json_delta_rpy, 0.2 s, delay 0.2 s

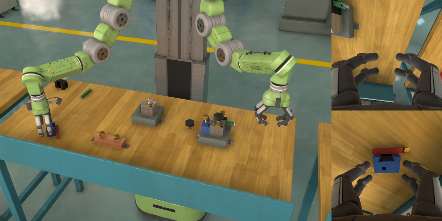R 521 -435 37, 0 0 -100, 82 58 0, 72, tips 19 -44 146, 18 44 146, -18 44 146, -18 -44 146. L 382 503 172, 0 0 -100, -18 98 0, 33, tips 19 25 131, 18 -25 130, -18 -25 131, -18 25 130. Base. Camera 1528 488 991, -77 -28 -57, -32 95 -2

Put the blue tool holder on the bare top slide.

{"right": {"position": {"x": 0.0, "y": 0.0, "z": -1.0}, "grip": 0.29, "thumb": {"thumb_x": 0.0, "thumb_y": 1.2, "thumb_z": 0.6}, "index": {"index_x": 0.0, "index_y": -4.8, "index_z": 0.0}, "middle": {"middle_x": 0.0, "middle_y": -4.8, "middle_z": 0.0}, "ring": {"ring_x": 0.0, "ring_y": 4.8, "ring_z": 0.0}}}
